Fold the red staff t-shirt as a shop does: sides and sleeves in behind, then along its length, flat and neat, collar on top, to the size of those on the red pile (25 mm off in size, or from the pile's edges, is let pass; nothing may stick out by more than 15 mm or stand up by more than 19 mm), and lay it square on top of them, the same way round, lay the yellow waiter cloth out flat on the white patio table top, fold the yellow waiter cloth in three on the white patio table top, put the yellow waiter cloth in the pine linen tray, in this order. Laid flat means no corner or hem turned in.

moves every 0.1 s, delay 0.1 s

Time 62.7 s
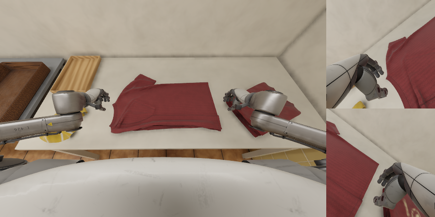C561 R591639333500600504500496600039t514523634i525578635m506579636r489579631e653575243 L421639334500600503499503400040t514478634i525421635m506421636r489421631e348569259 E500560

R498501496t501504500i500495500m500494499r500495500 L501501495t501495500i500505500m500505500r500505500
R497503492 L502503492i500504500m500505500
R495505487499500500500t501504500i500495500m500496500r500495500 L503506487t501496500i500504500m500506500r500505500
R493508482i500495500m500496500r500495500 L505508481t501496500i500504500r500505500
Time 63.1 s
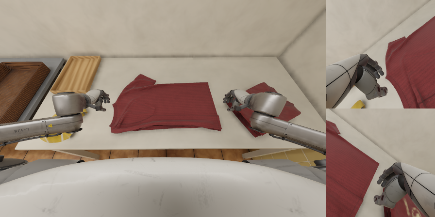C561 R590640331500600504500496600031t515527634i525574635m506573635r489575631e652576242 L421640332500600503499503400031t515473634i525425635m506426636r489425631e348570257 E500560

R491511479499500500500t500503500e498508492 L506511477499499500500i500504500
R491513477t500503500 L506513475t500499500i500501500
R492513477498500500500i500498499 L507514475499500500500t500495499i500502500m500502499
R492513477t500499500i501500500m500501500 L507514475t500499500i500501500m500501500
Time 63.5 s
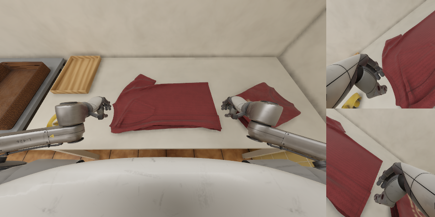C561 R586645322500600502500498600024t515530634i525570635m506570635r489570631e651580237 L424645322500600502500502400025t515470634i525429635m506430636r489429631e349575252 E500560

R492514478498500500500t500501500i500501500m500500501 L506515475498500500500t500497500m500501500e502510491
R492515478t500506499i500497500m500499500 L507515476t500502500i500499500m500499500e502509494
R493515478498500500500t501514497i499493498m500496499 L507515476498500500500t500501500i500500501e503510493
R494515479498500500500t500500501i500501500m500499500 L506515477t500501500i500501500
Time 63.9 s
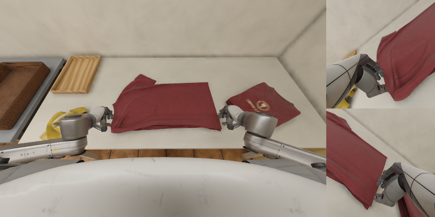C561 R583652313500600499500501600019t516533634i525568635m506570635r489570631e649585231 L427652312500600500500500400022t515468634i525429635m506431635r489430631e350580248 E500560

R494514482498500500500t499496501 L505513479498500500500
R496511485m500502501 L504511482498500500500
R497507489499500500500 L504508488
R498505493 L503505493499500500500
